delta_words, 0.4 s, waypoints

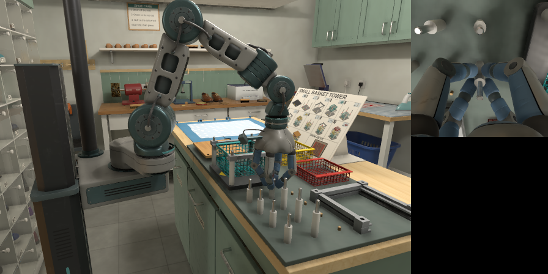R 188 325 708, 0 100 0, 46 0 89, 15, tips 0 -17 158, 17 0 157, 0 17 158, -17 0 158. Base. Camera 391, 0 26 96, 100 1 0

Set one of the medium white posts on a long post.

R up 7 tipaway 0 close 15t500509496i487500494m500487494r513500494 B500500500
